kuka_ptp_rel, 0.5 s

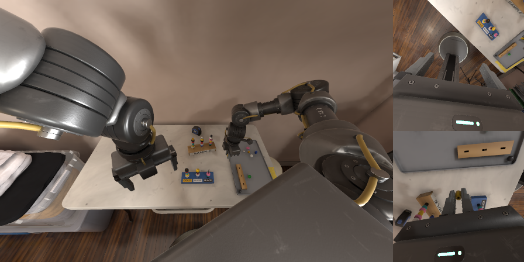R joints 80 59 -113 111 -62 -16 68, 404 -398 124, 0 0 -100, -95 31 0, 14. L joints 144 -6 -114 126 -35 27 -136, 317 -10 430, 0 0 -100, 0 -100 0, 110. Torso joints 824. Base. Camera 120 -38 779, 60 -32 -73, -47 -88 0

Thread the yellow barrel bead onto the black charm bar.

R: PTP_REL {A1 0.39, A2 -14.15, A3 1.10, A4 8.69, A5 -6.01, A6 -3.78, A7 23.25}
R: GRIP(0.0)
L: PTP_REL {A1 -0.05, A2 -0.13, A3 0.01, A4 -0.03, A5 0.00, A6 -0.07, A7 0.06}
